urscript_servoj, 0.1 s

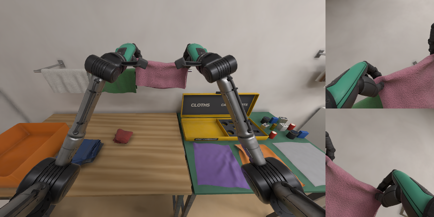R joints 49 16 -22 111 5 -60 31, 622 -93 496, 78 22 -58, 60 0 80, 1, tips 13 36 124, 17 54 126, 4 51 125, -12 49 120, -27 53 109. L joints 49 18 -22 112 6 -60 32, 621 103 497, 79 -21 -58, -59 0 -80, 1, tips 15 -43 122, 20 -59 125, 4 -59 125, -13 -52 121, -27 -56 109. Torso joints 327. Base. Head 0 32. Camera 112 0 602, 83 0 -56, 0 -100 0
servoj([0.8568, 0.2737, -0.3815, 1.9456, 0.0903, -1.0535, 0.5496]) # right
rq_move(252) # right
set_thumb([0.013, 0.036, 0.124]) # right
set_index([0.017, 0.054, 0.126]) # right
set_middle([0.004, 0.051, 0.125]) # right
set_ring([-0.012, 0.049, 0.120]) # right
set_little([-0.027, 0.053, 0.109]) # right
servoj([0.8584, 0.3074, -0.3818, 1.9557, 0.0988, -1.0529, 0.5642]) # left
rq_move(251) # left
set_thumb([0.015, -0.043, 0.122]) # left
set_index([0.020, -0.059, 0.125]) # left
set_middle([0.004, -0.059, 0.125]) # left
set_ring([-0.013, -0.052, 0.121]) # left
set_little([-0.027, -0.056, 0.109]) # left
set_torso([0.327])
set_base([0.000, 0.000, 0.0000])
set_head([-0.0008, 0.5510])

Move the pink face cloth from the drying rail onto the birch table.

servoj([0.8525, 0.2789, -0.3712, 1.9979, 0.1220, -1.1276, 0.5511]) # right
rq_move(254) # right
set_thumb([0.018, 0.063, 0.113]) # right
set_index([0.019, 0.037, 0.119]) # right
set_middle([0.004, 0.044, 0.122]) # right
set_ring([-0.012, 0.050, 0.121]) # right
set_little([-0.027, 0.054, 0.109]) # right
servoj([0.8592, 0.3266, -0.3793, 2.0046, 0.1370, -1.1225, 0.5695]) # left
rq_move(254) # left
set_thumb([0.018, -0.062, 0.114]) # left
set_index([0.020, -0.046, 0.120]) # left
set_middle([0.005, -0.053, 0.123]) # left
set_ring([-0.012, -0.051, 0.121]) # left
set_little([-0.027, -0.057, 0.109]) # left
set_base([0.000, 0.000, -0.0001])
